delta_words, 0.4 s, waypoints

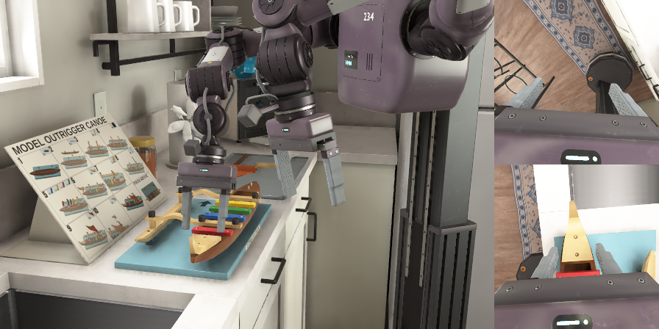R -87 385 1026, -7 95 -32, -97 0 23, 61. L 100 254 820, 21 98 -5, -52 16 84, 110. Base. Camera 487, 0 25 97, 100 0 0

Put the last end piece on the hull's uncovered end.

R left 8 up 16 away 154 tipaway 3 cw 13 tipright 1 open 5 L away 1 B500500500
